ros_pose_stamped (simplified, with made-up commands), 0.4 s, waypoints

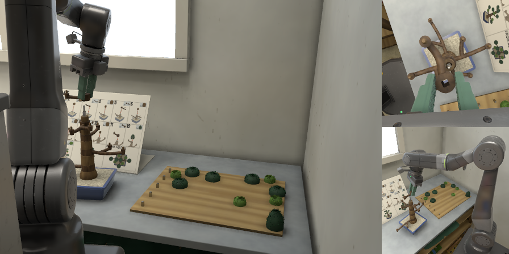R 523 69 326, 9 24 -97, 93 -37 0, 25. Base. Camera -518 -308 555, 95 5 -29, 6 -100 2
pose: {position: {x: 0.5234, y: 0.0693, z: 0.3261}, orientation: {x: -0.820, y: -0.557, z: -0.107, w: 0.073}}
gripper: {position: 0.0249}
base: {forward: 0.0000, left: 0.0000, turn_left: 0.000}

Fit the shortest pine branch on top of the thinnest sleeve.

pose: {position: {x: 0.5347, y: 0.0801, z: 0.3003}, orientation: {x: -0.818, y: -0.560, z: -0.110, w: 0.074}}
gripper: {position: 0.0190}
base: {forward: -0.0001, left: 0.0000, turn_left: 0.000}
